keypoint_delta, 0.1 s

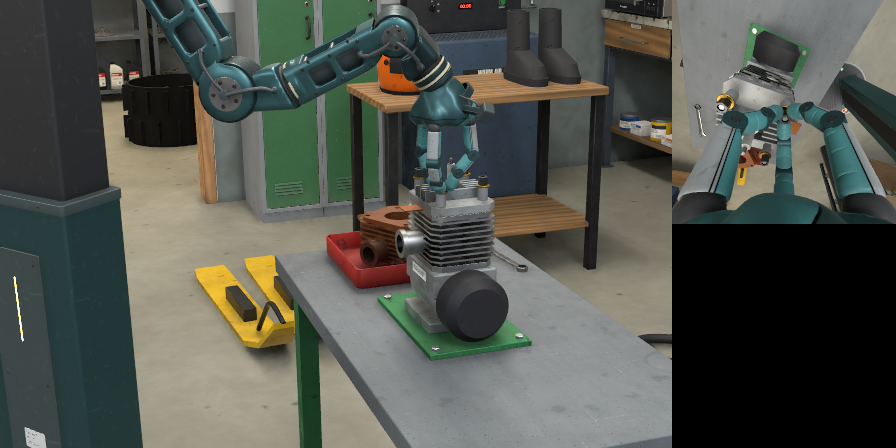R 152 407 1507, 0 100 0, -99 0 -11, 9, tips 0 -10 152, 11 7 153, -13 8 153. Base. Camera 664, -1 30 95, 100 3 0

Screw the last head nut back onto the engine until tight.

R498501501505500501496500500t500499499i500501500m498501499 B500500500
